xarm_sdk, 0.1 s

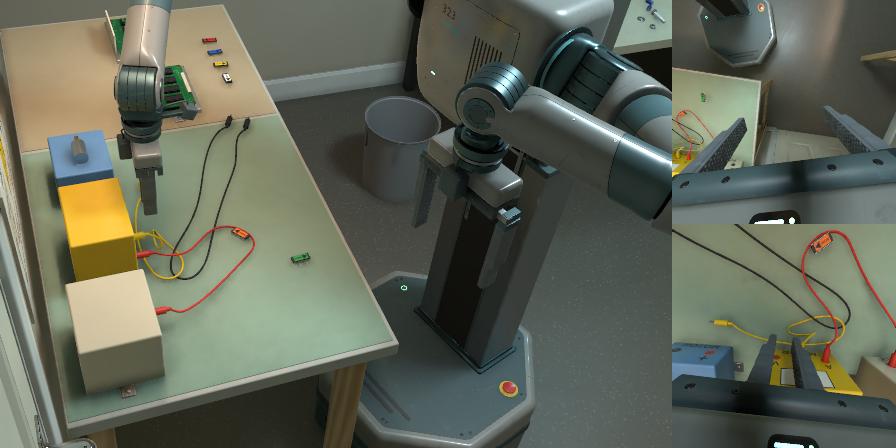R 618 -276 887, 1 0 -100, 36 93 1, 25. L 432 293 1157, 0 0 -100, 0 100 0, 128. Base. Camera 1122 790 1990, -49 -52 -70, -79 61 9
right.set_servo_cartesian([618.1, -276.1, 886.7, 179.6, 0.4, 159.1])
right.set_gripper_position(169)
left.set_servo_cartesian([432.3, 292.7, 1156.9, -179.8, -0.2, 180.0])
left.set_gripper_position(850)
base.move(0.0, 0.0, 0.0)

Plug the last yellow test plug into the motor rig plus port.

right.set_servo_cartesian([598.7, -316.1, 888.8, 180.0, 0.0, 140.6])
left.set_servo_cartesian([432.3, 291.8, 1157.2, -179.9, -0.1, 180.0])
base.move(0.2, 0.0, 0.0)
